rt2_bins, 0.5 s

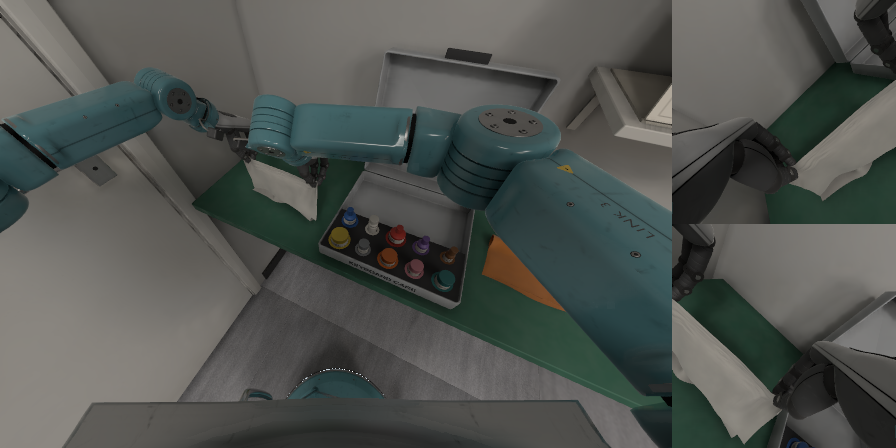R 578 52 114, 0 0 -100, 89 -46 0, 0, tips 11 41 123, 18 50 125, 4 51 124. L 671 230 114, 0 0 -100, -89 46 0, 0, tips 16 -41 123, 22 -53 125, 4 -51 123. Base. Camera 175 0 490, 59 0 -81, 0 -100 0

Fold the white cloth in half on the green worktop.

0 142 121 109 128 128 128 255 128 128 128 128 128 128 128 128 128 142 120 108 128 128 128 255 128 128 128 128 128 128 128 128 128 128 128 128
